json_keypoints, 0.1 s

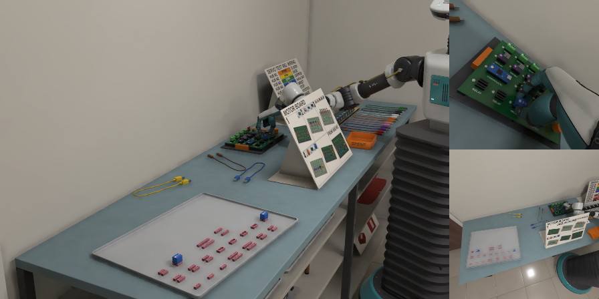R 432 -579 47, 0 -3 -100, 44 -90 3, 10, tips 15 35 124, 24 59 126, 6 60 125, -10 43 56, -22 42 51. Base. Camera 1878 1128 722, -55 -77 -31, -81 58 0
{"arm": {"points": [431.9, -576.1, 166.5, 425.9, -565.9, 46.1, 439.0, -592.5, 46.9], "thumb": [15.1, 35.1, 123.9], "index": [23.8, 59.5, 125.6], "middle": [6.5, 60.0, 124.5], "ring": [-9.9, 42.6, 56.1], "little": [-21.7, 41.8, 50.8]}, "base": [0.0, 0.0, 0.000]}

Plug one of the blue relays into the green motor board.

{"arm": {"points": [431.7, -576.7, 154.2, 427.4, -570.0, 34.1, 436.1, -588.0, 34.4], "thumb": [19.9, 66.9, 108.6], "index": [20.6, 41.5, 118.5], "middle": [5.3, 44.7, 117.1], "ring": [-10.0, 42.8, 56.0], "little": [-21.4, 41.3, 51.5]}, "base": [0.0, -0.1, 0.000]}
